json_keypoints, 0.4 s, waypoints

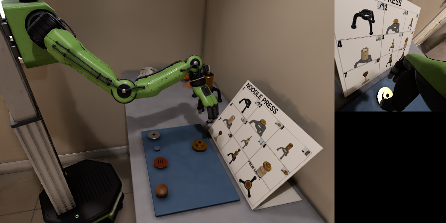R 535 -542 148, -2 7 -100, 6 -100 -7, 49, tips 15 15 124, 21 79 125, 4 79 125, -12 80 122. Base. Camera -15 -1077 701, 45 68 -58, 84 -55 0
{"arm": {"points": [536.6, -550.3, 267.7, 532.4, -507.0, 150.6, 536.8, -576.2, 145.5], "thumb": [14.8, 14.6, 124.2], "index": [21.5, 78.9, 125.0], "middle": [4.2, 79.2, 125.5], "ring": [-12.5, 80.0, 122.0]}, "base": [0.0, 0.0, 0.000]}

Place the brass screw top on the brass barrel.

{"arm": {"points": [492.6, -572.8, 247.3, 495.6, -537.3, 127.5, 488.9, -606.7, 127.1], "thumb": [14.9, 14.3, 124.2], "index": [21.5, 79.1, 125.1], "middle": [4.2, 79.3, 125.4], "ring": [-12.5, 80.2, 122.0]}, "base": [-0.1, 0.0, 0.000]}
